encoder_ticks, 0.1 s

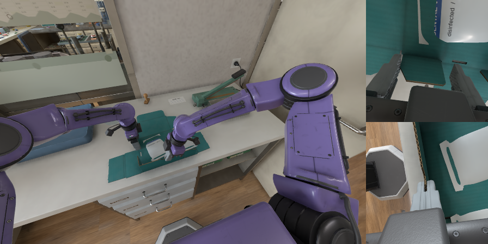R joints 127 33 45 120 -48 -42 -20, 411 -49 66, 1 38 -93, 100 3 2, 3. L joints 120 4 33 77 -20 -64 -33, 570 87 41, 1 0 -100, -100 -3 0, 79. Torso joints 782. Base. Camera 124 -26 599, 65 -22 -72, -32 -95 0
3495,2419,2555,3419,1499,1571,1819,3,3413,2097,2421,2919,1819,1318,1678,79,782,0,0,2048

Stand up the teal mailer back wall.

3486,2413,2550,3414,1494,1577,1820,0,3443,2105,2422,2957,1823,1318,1688,78,782,0,0,2048
